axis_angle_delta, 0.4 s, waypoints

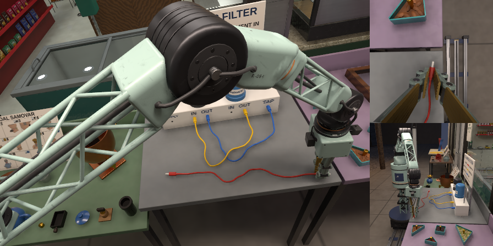R 984 361 28, 10 -2 -99, -15 -99 0, 13. Camera 597 -95 832, -8 70 -71, 99 -5 -15

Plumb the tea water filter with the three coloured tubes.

position: -0.6 2.0 4.7; rotation: 0.00 -0.02 1.00 11.8; gripper: 0.0
